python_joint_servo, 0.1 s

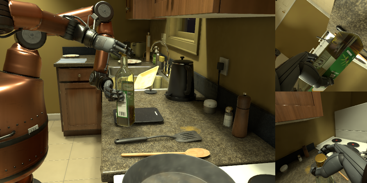R joints -14 80 64 106 -145 80 165, 402 323 324, 27 81 -52, 95 -31 2, 44, tips 12 11 104, 20 68 106, 5 67 105, -8 34 56. L joints 67 49 10 130 -83 -72 -109, 403 319 161, 98 22 -2, -22 97 3, 55, tips 13 -5 104, 18 -72 105, 4 -72 105, -10 -73 102. Torso joints 299. Camera 948 -330 434, -57 77 -29, 80 60 1
right.servo_j([-0.239, 1.389, 1.119, 1.848, -2.526, 1.395, 2.880])
right.gripper.move(0.044)
right.move_thumb(0.012, 0.011, 0.104)
right.move_index(0.020, 0.068, 0.106)
right.move_middle(0.005, 0.067, 0.105)
right.move_ring(-0.008, 0.034, 0.056)
left.servo_j([1.171, 0.860, 0.183, 2.266, -1.444, -1.258, -1.905])
left.gripper.move(0.055)
left.move_thumb(0.013, -0.005, 0.104)
left.move_index(0.018, -0.072, 0.105)
left.move_middle(0.004, -0.072, 0.105)
left.move_ring(-0.010, -0.073, 0.102)
torso.move(0.299)

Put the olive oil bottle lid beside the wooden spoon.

right.servo_j([-0.264, 1.405, 1.111, 1.801, -2.530, 1.379, 2.873])
right.gripper.move(0.038)
right.move_thumb(0.012, 0.014, 0.104)
right.move_index(0.019, 0.066, 0.106)
right.move_middle(0.005, 0.065, 0.105)
right.move_ring(-0.008, 0.033, 0.056)
left.servo_j([1.171, 0.857, 0.181, 2.268, -1.455, -1.258, -1.893])
left.gripper.move(0.040)
left.move_thumb(0.013, -0.050, 0.091)
left.move_index(0.018, -0.046, 0.101)
left.move_middle(0.004, -0.058, 0.102)
left.move_ring(-0.010, -0.066, 0.102)
